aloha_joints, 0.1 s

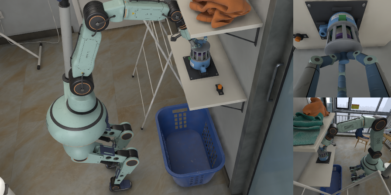R joints -1 6 89 0 43 -55, 580 6 152, 51 0 -86, 49 82 29, 20, tips 0 -13 146, 17 12 146, -17 9 146. Torso joints 154. Base. Camera 134 -1226 1245, 8 66 -75, 97 -21 -9
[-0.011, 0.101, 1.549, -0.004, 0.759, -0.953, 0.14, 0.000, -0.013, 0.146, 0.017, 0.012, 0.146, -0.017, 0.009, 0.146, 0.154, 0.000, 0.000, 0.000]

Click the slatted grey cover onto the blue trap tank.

[-0.011, 0.098, 1.551, -0.004, 0.758, -0.953, 0.03, 0.000, -0.003, 0.141, 0.004, 0.004, 0.140, -0.006, 0.003, 0.140, 0.154, 0.000, 0.000, 0.000]
